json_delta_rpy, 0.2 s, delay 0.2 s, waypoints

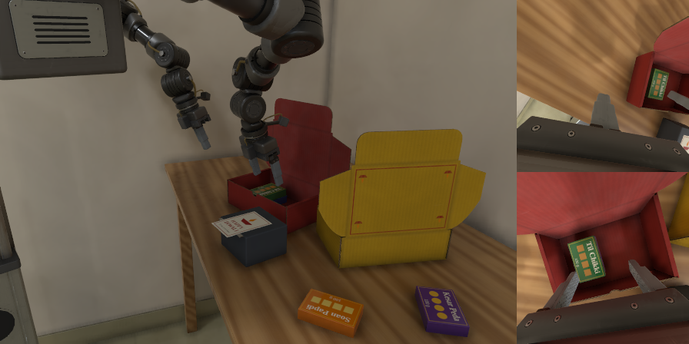R 547 -39 110, 31 -2 -95, -7 -100 0, 90. L 515 217 148, 30 -20 -93, -1 -98 20, 0. Base. Camera -111 -777 475, 61 72 -34, 76 -65 0

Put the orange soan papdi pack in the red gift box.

{"right": {"position": {"x": -43.6, "y": -64.8, "z": 2.3}, "rotation": {"roll": 0.5, "pitch": 1.0, "yaw": -5.0}}, "left": {"position": {"x": -0.6, "y": -1.4, "z": 0.7}, "rotation": {"roll": 0.1, "pitch": 0.0, "yaw": 0.0}, "grip": 0.03}}
